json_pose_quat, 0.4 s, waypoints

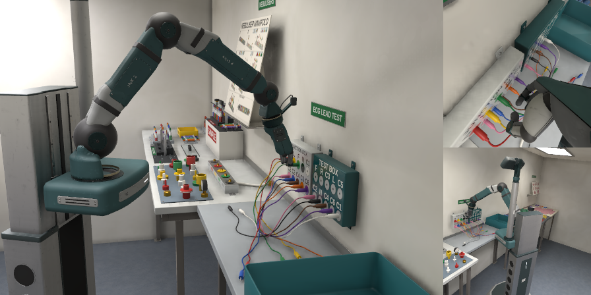R 539 345 218, -2 69 -73, 40 -66 -63, 8, tips 16 30 107, 18 61 108, 6 44 64. Base. Camera 652 -1091 575, -21 95 -22, 98 22 0
{"arm": {"position": [0.539, 0.345, 0.218], "rotation": [0.362, -0.909, -0.195, -0.069], "gripper": 0.008, "thumb": [0.016, 0.030, 0.107], "index": [0.018, 0.061, 0.108], "middle": [0.006, 0.044, 0.064]}, "base": [0.000, 0.000, 0.000]}

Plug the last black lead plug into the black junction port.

{"arm": {"position": [0.469, 0.358, 0.250], "rotation": [0.332, -0.839, -0.427, -0.058], "gripper": 0.011, "thumb": [0.017, 0.028, 0.107], "index": [0.017, 0.067, 0.108], "middle": [0.006, 0.044, 0.074]}}
